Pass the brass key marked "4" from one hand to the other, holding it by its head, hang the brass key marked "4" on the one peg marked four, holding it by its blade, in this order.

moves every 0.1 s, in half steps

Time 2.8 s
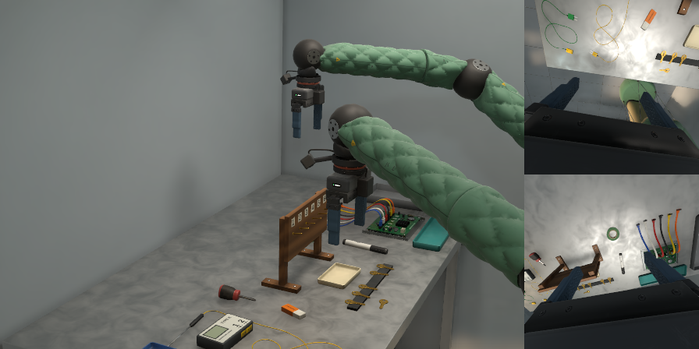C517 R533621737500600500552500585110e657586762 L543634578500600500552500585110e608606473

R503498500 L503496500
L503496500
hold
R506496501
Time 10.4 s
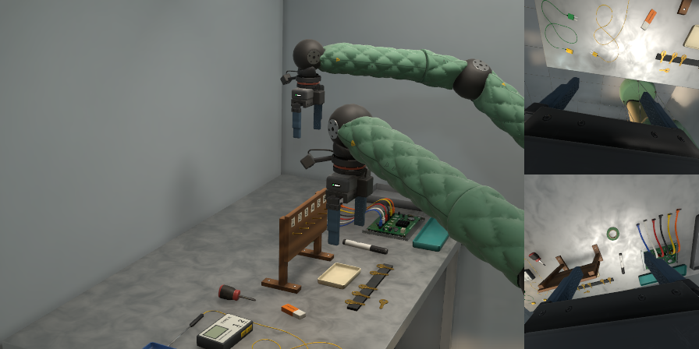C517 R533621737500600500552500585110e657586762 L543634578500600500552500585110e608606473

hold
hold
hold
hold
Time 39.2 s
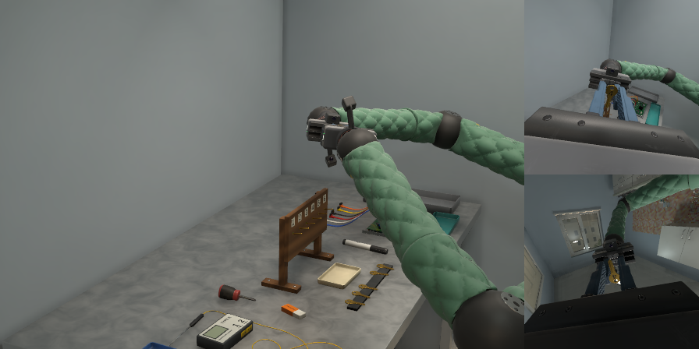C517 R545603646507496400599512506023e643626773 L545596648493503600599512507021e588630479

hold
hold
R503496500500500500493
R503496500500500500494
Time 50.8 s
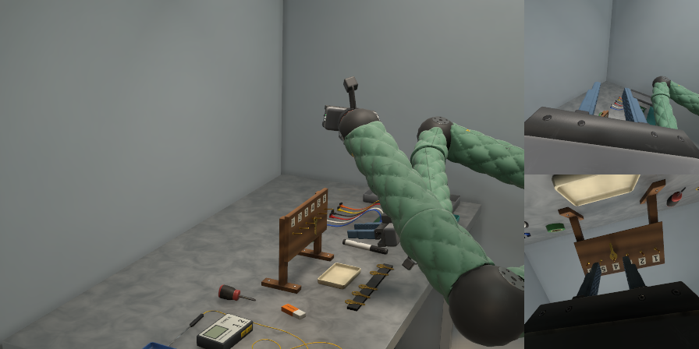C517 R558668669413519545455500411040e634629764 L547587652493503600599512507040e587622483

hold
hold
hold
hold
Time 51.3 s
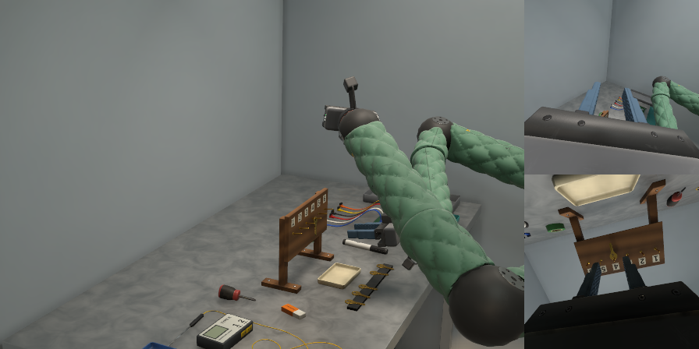C517 R558668669413519545455500411040e634629764 L547587652493503600599512507040e587622483

done
